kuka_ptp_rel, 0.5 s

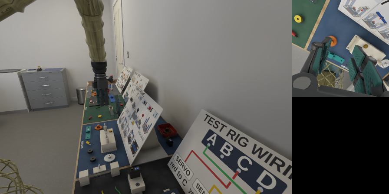R joints 128 17 39 113 -62 -47 71, 655 -39 192, -1 -1 -100, -6 -100 1, 47. Torso joints 710. Camera 356 -850 520, 58 74 -34, 79 -61 1

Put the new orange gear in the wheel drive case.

PTP_REL {A1 -5.02, A2 -9.29, A3 -5.99, A4 0.37, A5 -4.58, A6 11.95, A7 21.59}
